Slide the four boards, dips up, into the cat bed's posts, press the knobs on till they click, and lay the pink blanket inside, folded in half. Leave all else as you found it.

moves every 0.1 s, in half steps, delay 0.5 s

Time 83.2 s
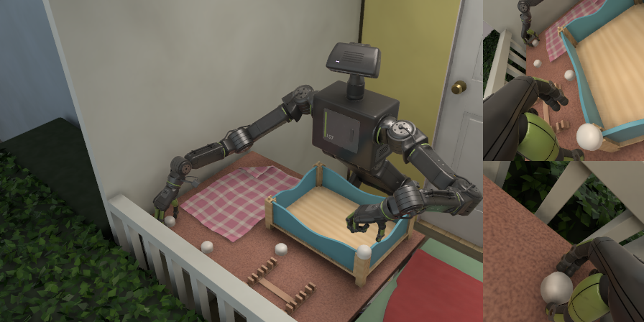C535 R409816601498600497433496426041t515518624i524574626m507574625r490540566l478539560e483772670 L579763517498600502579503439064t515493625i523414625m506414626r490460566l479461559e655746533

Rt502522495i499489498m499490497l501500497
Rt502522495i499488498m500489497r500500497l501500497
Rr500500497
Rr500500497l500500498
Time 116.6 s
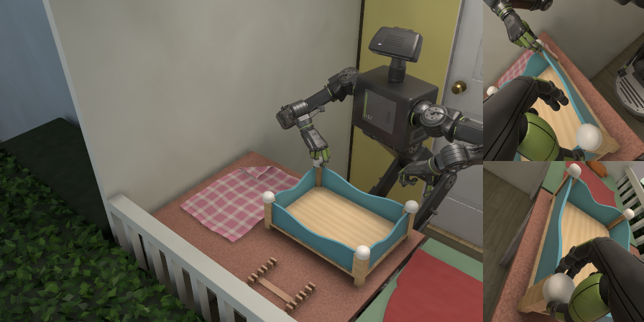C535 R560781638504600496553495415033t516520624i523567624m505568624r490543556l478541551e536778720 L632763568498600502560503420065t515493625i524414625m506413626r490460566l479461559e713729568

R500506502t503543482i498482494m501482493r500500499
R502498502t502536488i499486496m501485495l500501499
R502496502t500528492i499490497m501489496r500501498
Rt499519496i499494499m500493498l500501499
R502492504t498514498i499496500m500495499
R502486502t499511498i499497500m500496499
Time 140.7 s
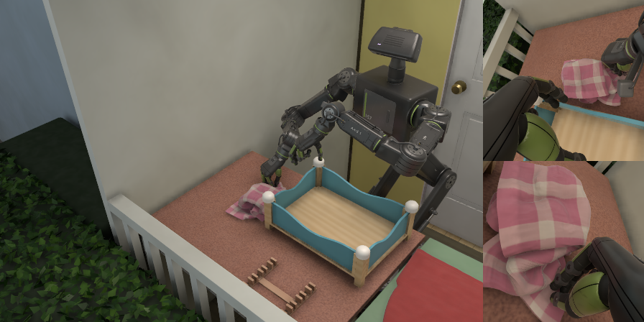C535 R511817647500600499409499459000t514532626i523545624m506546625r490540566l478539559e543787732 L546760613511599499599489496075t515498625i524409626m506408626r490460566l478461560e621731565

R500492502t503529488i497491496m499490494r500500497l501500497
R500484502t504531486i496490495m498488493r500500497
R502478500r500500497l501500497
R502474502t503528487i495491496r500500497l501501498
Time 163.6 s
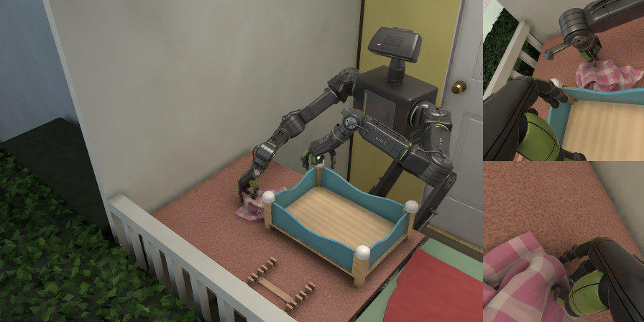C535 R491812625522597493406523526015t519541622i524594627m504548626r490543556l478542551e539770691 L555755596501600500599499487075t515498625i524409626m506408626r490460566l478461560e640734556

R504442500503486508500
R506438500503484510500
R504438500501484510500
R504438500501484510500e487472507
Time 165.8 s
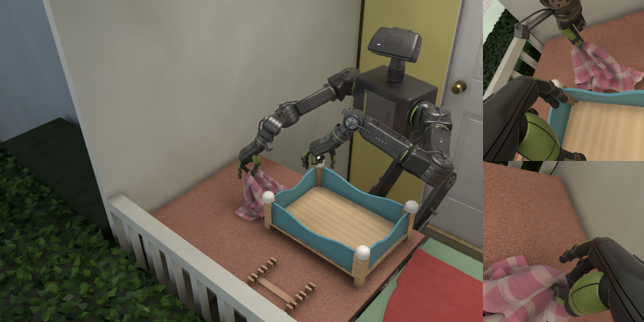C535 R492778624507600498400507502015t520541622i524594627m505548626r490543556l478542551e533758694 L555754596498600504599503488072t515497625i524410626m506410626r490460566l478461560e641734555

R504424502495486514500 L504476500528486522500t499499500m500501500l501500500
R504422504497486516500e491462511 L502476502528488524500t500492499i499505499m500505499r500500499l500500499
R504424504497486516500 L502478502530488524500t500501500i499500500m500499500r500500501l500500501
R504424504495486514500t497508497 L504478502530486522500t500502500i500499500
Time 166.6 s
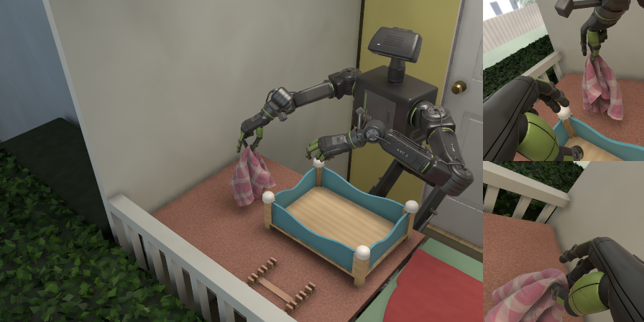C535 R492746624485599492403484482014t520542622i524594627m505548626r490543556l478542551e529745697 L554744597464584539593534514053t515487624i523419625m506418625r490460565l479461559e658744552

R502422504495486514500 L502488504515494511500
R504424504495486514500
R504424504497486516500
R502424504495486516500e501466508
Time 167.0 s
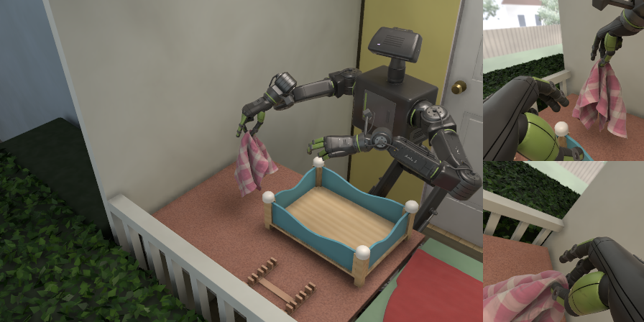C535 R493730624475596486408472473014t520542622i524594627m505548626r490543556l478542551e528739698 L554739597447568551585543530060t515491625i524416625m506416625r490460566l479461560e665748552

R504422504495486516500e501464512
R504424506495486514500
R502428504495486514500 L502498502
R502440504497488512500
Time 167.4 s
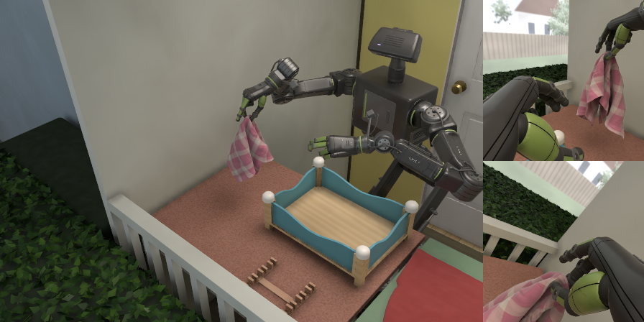C535 R493714624466592481415461464013t520542622i524594627m505548626r490543556l478542551e528732699 L554737597443562554582545536060t515491625i524416625m506416625r490460566l479461559e667749553

R502454504499492510500
R502474504498496506500
hold
hold
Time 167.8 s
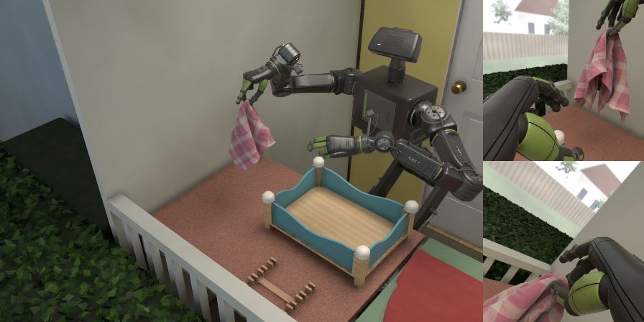C535 R493698624459587473424451457013t521542622i524594627m505548626r490543556l478542551e529724700 L554737597443562554582545536060t515491625i524416625m506416625r490460566l479461559e667749553

R500498502
hold
hold
hold
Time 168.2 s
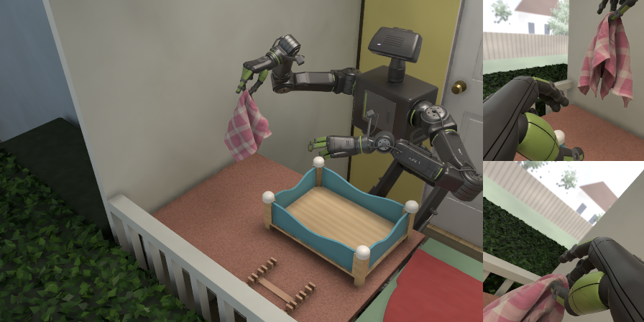C535 R493692624456585471428447455013t521543622i524594627m505548626r490543556l478542551e529721700 L554738597443562554582545536060t515491625i524416625m506416625r490460566l479461559e667749553

R502498504
hold
hold
hold
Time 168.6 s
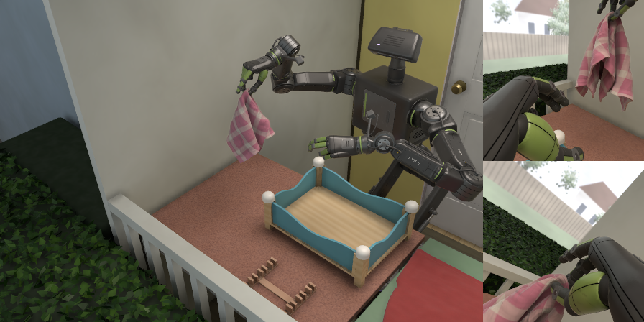C535 R493692624456585471428447455013t521543622i524594627m505548626r490543556l478542551e529721700 L554738597443562554582545536060t515491625i524416625m506416625r490460566l479461559e667749553

hold
hold
hold
hold
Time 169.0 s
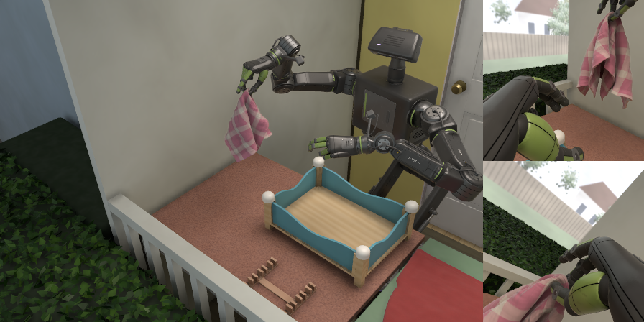C535 R493692624456585471428447455013t521543622i524594627m505548626r490543556l478542551e529721700 L554737597443562554582545536060t515491625i524416625m506416625r490460566l479461559e667749553

L500496504
R502486504e500488500 L500486504e498492500
R502468504e500470500 L502470502e500474500
R502452504e500456498 L502454502e500460500
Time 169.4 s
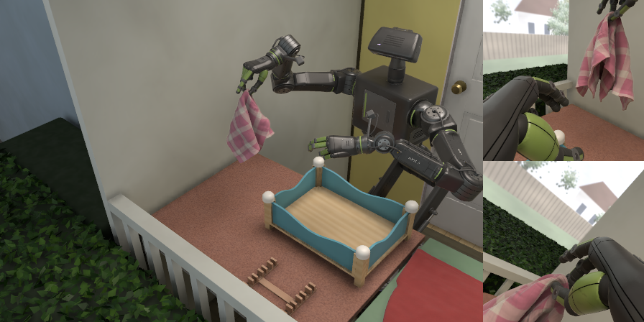C535 R493692624456585471428447455013t521543622i524594627m505548626r490543556l478542551e529721700 L554737597443562554582545536060t515491625i524416625m506416625r490460566l479461559e667749553

R500448502e502452498 L502448504e498454500
R500450502e502454498 L500450504e498454500
R500460504e498462500 L500462502e500460500
R502476504e498476502 L500476502e502474500
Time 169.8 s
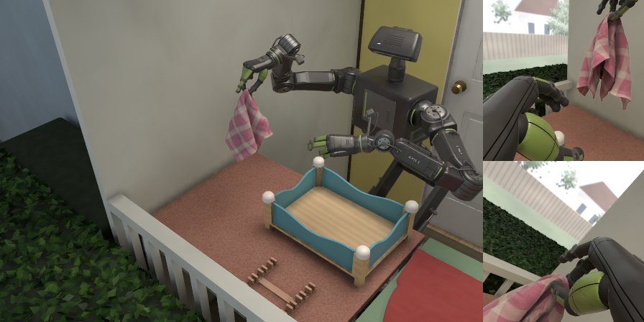C535 R493689624456585471428447455013t521543622i524594627m505548626r490543556l478542551e529718700 L554735597443562554582545536060t515491625i524416625m506416625r490460566l479461559e667746553

hold
hold
hold
hold
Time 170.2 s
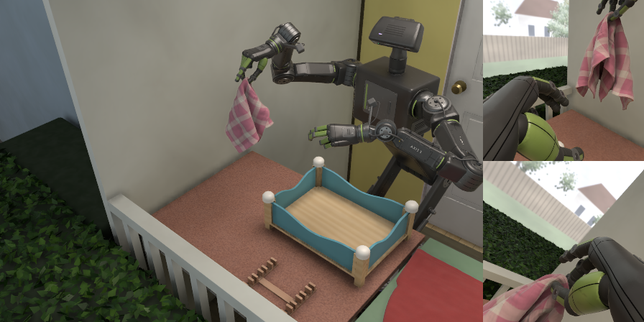C535 R493679624456585471428447455013t521543622i524594627m505548626r490543556l478542551e530708700 L554725597443562554582545536060t515491625i524416625m506416625r490460566l479461559e666737553

hold
hold
R504484498 L497496508504496502500t500495500i500505500m500505500
R506470494 L493494517508492503500
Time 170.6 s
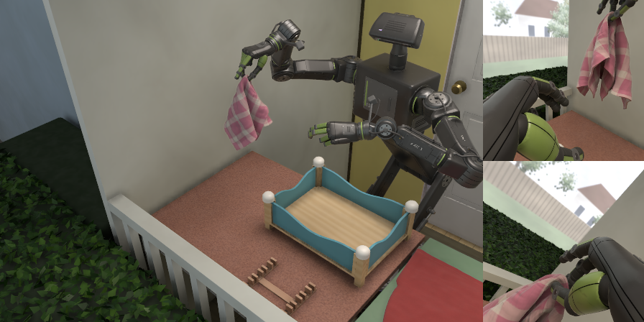C535 R493678624456585471428447455013t521543622i524594627m505548626r490543556l478542551e529707701 L554724597443562554582545536060t515491625i524416625m506416625r490460566l479461559e667735553

R509460491 L488490527514486505500t500499500i500501500m501500500
R509458489 L485486533521482506500t500493500i500503500m500503500r500500499
R509456487 L479486540525478506500t500500499i500501500m500501500
R509456489 L477484542525476506500t500491499i500506499m500506499r500500498l500500499
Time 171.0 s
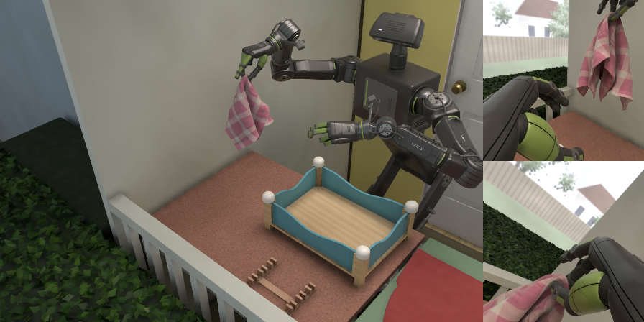C535 R493678624456585471428447455013t521543622i524594627m505548626r490543556l478542551e529707701 L554724597442562553582545536060t515491625i524416625m506416625r490460566l479461559e667735553

R509456489 L475482542525476508500t500502500i500500499m500500501r499500500l500500501
R509454489 L475482542527476510500i500499500m500499500r500500501l500500501
R509456489 L475484542527474508500e417534537
R511456489 L477484544527474508500
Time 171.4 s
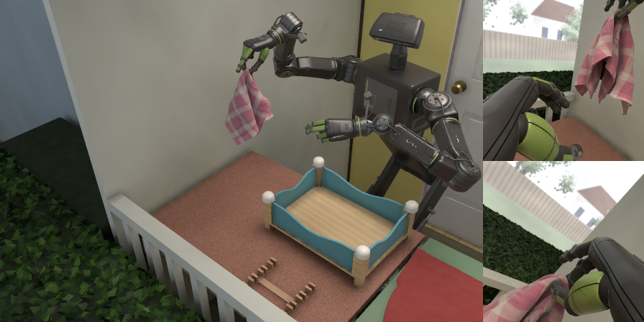C535 R495669621456585471428447455013t521543622i524594627m505548626r490543556l478542551e533700696 L550721603433551553574541553049t515484624i524421626m506421625r490460566l479461559e658742554

R509460489 L477482544525476508500
R507466491 L477484544525476508500
R506480496 L477484542525476508500
L479486540523478506500e428508556
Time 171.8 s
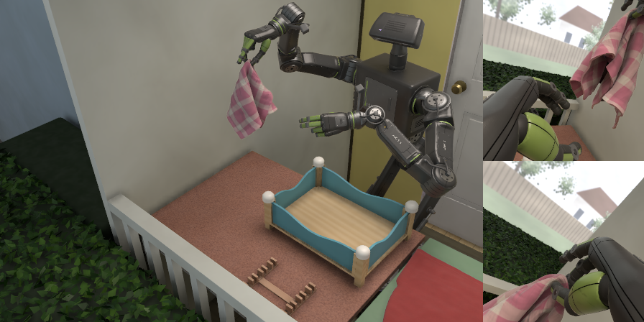C535 R497660617456585471428448454013t521543622i524594627m505548626r490543556l478542551e538691691 L544717611421537549560533573050t515485624i524421625m506421625r490460566l478461560e641750560

R500498504 L484490529516484505500
L492492521510490503500
L497494510
hold
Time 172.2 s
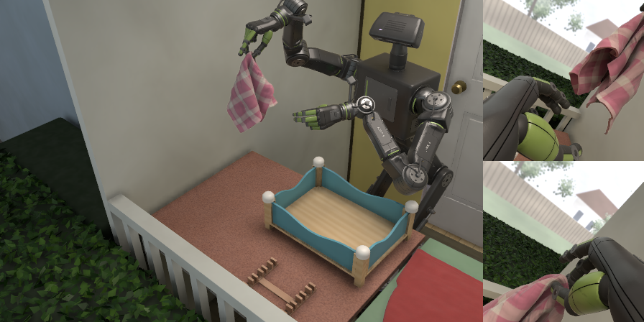C535 R498654615456585471428447454013t521543622i524594627m505548626r490543556l478542551e543685688 L538714620411523539544521587050t515486624i524421625m506420625r490460566l478461560e623756572

hold
hold
hold
hold
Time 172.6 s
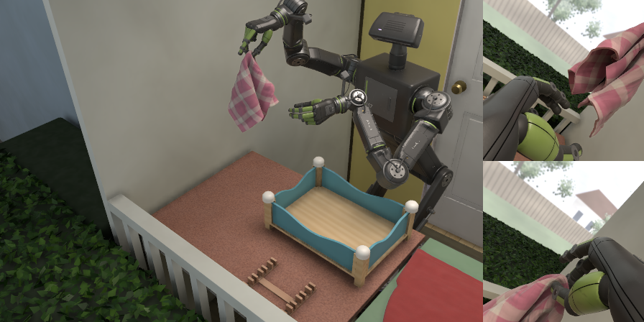C535 R498654615456585471428447455013t521543622i524594627m505548626r490543556l478542551e543685688 L535712624407518533536514592050t515486624i524421625m506420625r490460566l478461560e615756579

hold
hold
hold
hold
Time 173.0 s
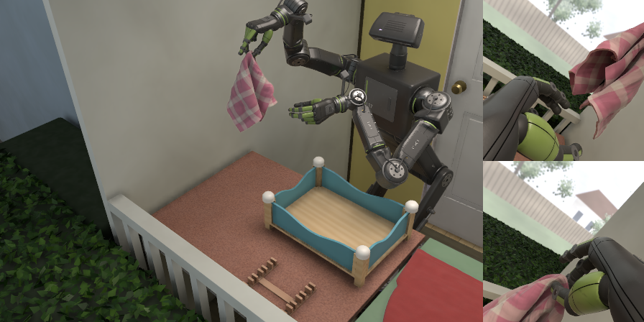C535 R498654615456585471428447455013t521543622i524594627m505548626r490543556l478542551e543685688 L535712624407518533536514592050t515486624i524421625m506420625r490460566l478461560e615756579

hold
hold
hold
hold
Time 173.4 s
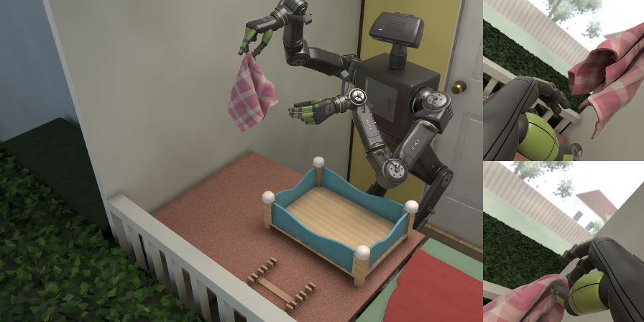C535 R498654615456585471428447455013t521543622i524594627m505548626r490543556l478542551e543685688 L535712624407518533536514592050t515486624i524421625m506420625r490460566l478461560e615756579

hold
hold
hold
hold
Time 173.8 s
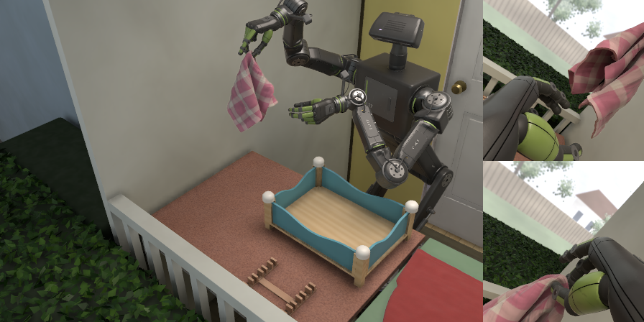C535 R498654615456585471428447455013t521543622i524594627m505548626r490543556l478542551e543685688 L535712624407518533536514592050t515486624i524421625m506420625r490460566l478461560e615756579

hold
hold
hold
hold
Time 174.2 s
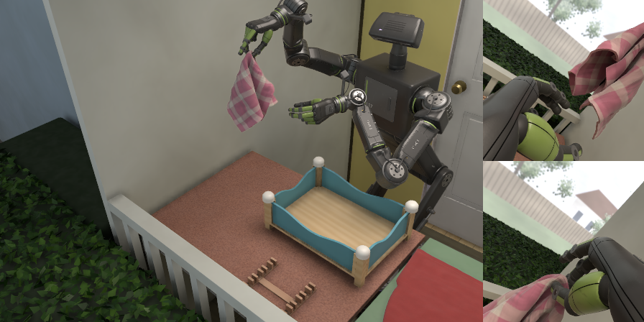C535 R498654615456585471428447455013t521543622i524594627m505548626r490543556l478542551e543685688 L535712624407518533536514592050t515486624i524421625m506420625r490460566l478461560e615756579

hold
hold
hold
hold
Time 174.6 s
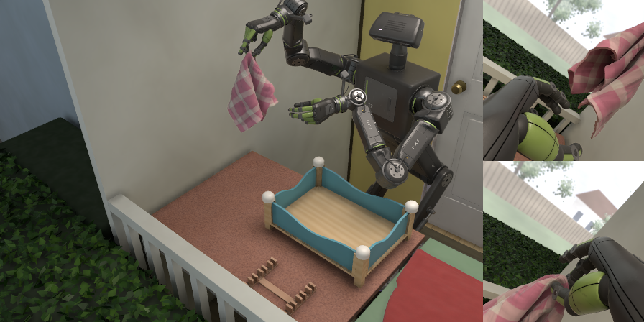C535 R498654615456585471428447455013t521543622i524594627m505548626r490543556l478542551e543685688 L535712624407518533536514592050t515486624i524421625m506420625r490460566l478461560e615756579

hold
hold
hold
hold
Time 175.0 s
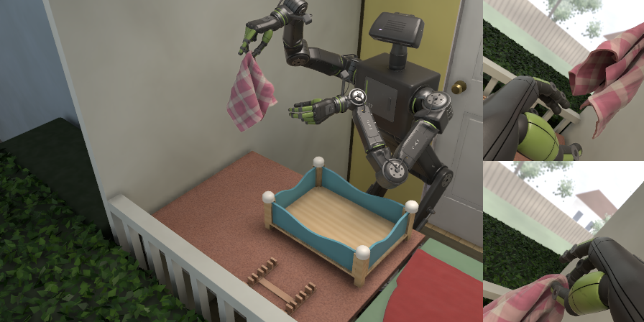C535 R498654615456585471428447455013t521543622i524594627m505548626r490543556l478542551e543685688 L535712624407518533536514592050t515486624i524421625m506420625r490460566l478461560e615756579

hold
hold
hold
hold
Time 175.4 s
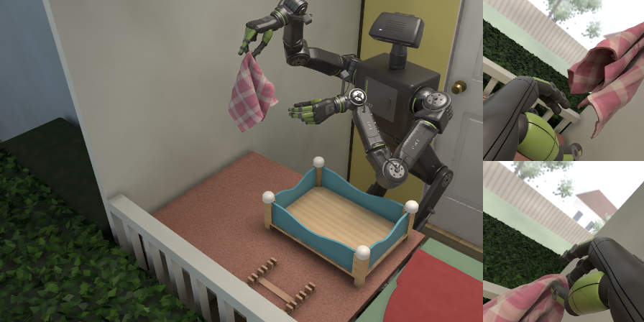C535 R498654615456585471428447455013t521543622i524594627m505548626r490543556l478542551e543685688 L535712624407518533536514592050t515486624i524421625m506420625r490460566l478461560e615756579

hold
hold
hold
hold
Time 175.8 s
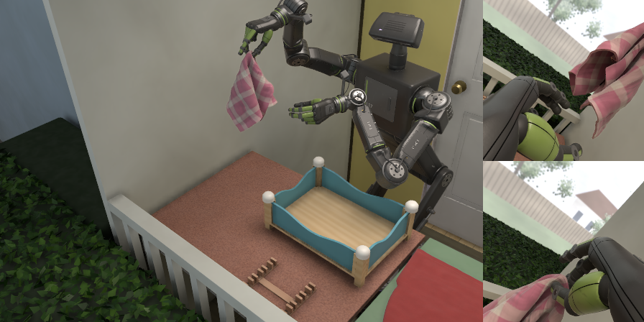C535 R498654615456585471428447455013t521543622i524594627m505548626r490543556l478542551e543685688 L535712624407518533536514592050t515486624i524421625m506420625r490460566l478461560e615756579

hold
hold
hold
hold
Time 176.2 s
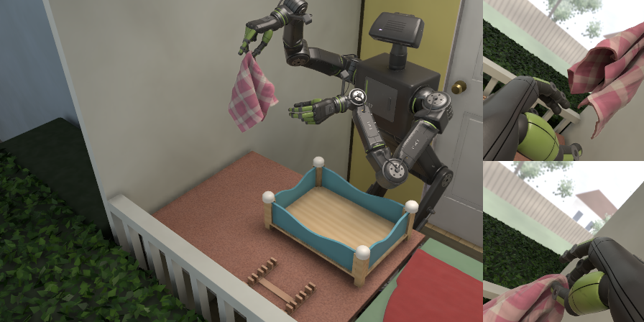C535 R498654615456585471428447455013t521543622i524594627m505548626r490543556l478542551e543685688 L535712624407518533536514592050t515486624i524421625m506420625r490460566l478461560e615756579

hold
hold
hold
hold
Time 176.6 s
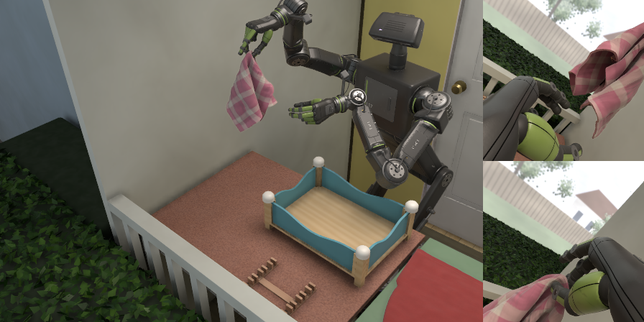C535 R498654615456585471428447455013t521543622i524594627m505548626r490543556l478542551e543685688 L535712624407518533536514592050t515486624i524421625m506420625r490460566l478461560e615756579

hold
L490502507504494504500t500499500
L475504512508486505500t500493499i500503500m500503500r500500499l501500499
L457508517512480505500t500498500i500502500m500502500r499500500l501500500
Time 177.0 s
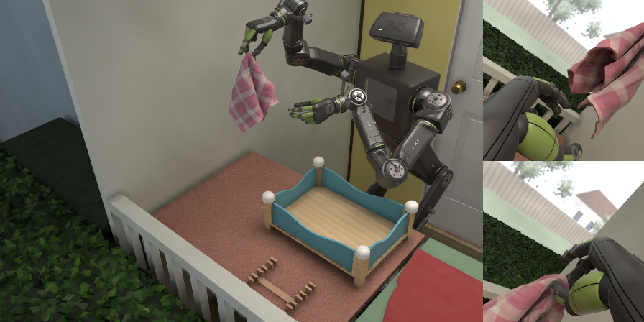C535 R498654615456585471428447455013t521543622i524594627m505548626r490543556l478542551e543685688 L535712624407518533536514592050t515486624i524421625m506420625r490460566l478461560e615756579

L448510522517476507500t500491499i500505500m500504500r500500499l500500499e455504560
L446510524517476509500t500502500i500501500m500500501r500499500l500500501e457500562
L449508520515478507500i500499500l500500501e462496555
L457506513508488503500i500498500m500499500l501500500e474484530
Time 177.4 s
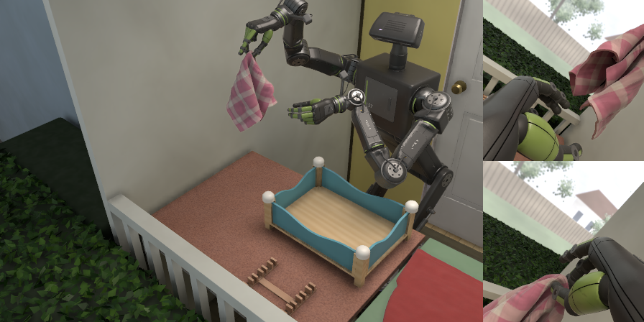C535 R498654615456585471428447455013t521543622i524594627m505548626r490543556l478542551e543685688 L533712625406515529531511594048t515484624i524421625m506421625r490460566l479461560e612757582

L463504509504496502500e484472503
L464502505r500501500l500500499e487464493
L464502505e487464493
L466500505e488462495
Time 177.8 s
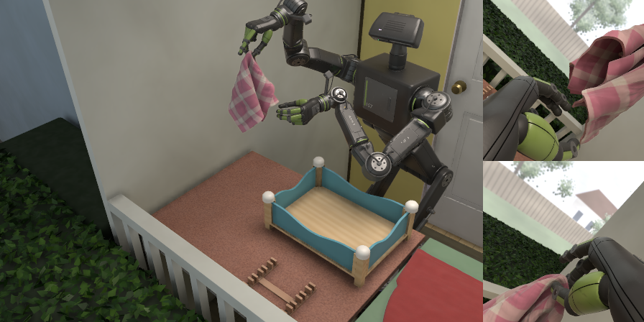C535 R498654615456585471428447455013t521543622i524594627m505548626r490543556l478542551e543685688 L520715628401508514514501599043t515482624i524424625m506423626r490459566l479461560e603757595

L466500507e488462497
L468500506e490464499
L472502504e490466501
L486500501e496478496
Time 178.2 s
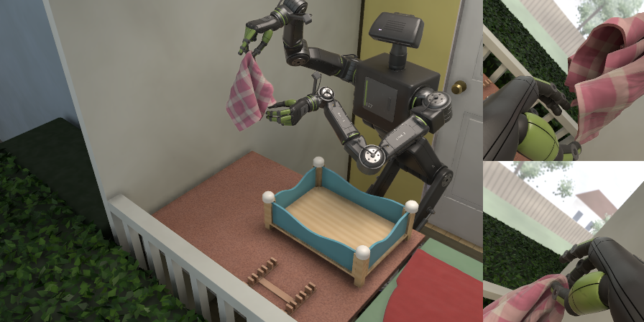C535 R498654615456585471428447455013t521543622i524594627m505548626r490543556l478542551e543685688 L512716630401507512512500599046t515483624i524423625m506423625r490460566l479461559e599750595

Le500492496
hold
hold
hold
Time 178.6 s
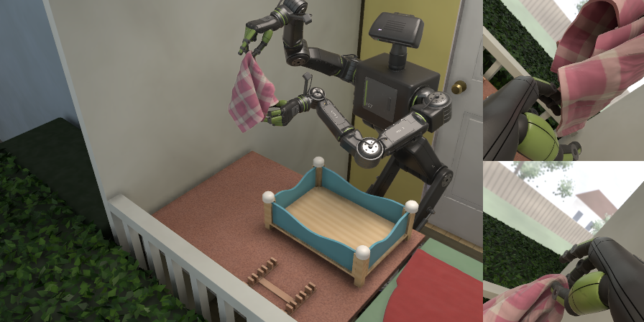C535 R498654615456585471428447455013t521543622i524594627m505548626r490543556l478542551e543685688 L504716631401507513513500599046t515484624i524423625m506423625r490460566l479461559e597742595

hold
L504496500
L504496498
hold
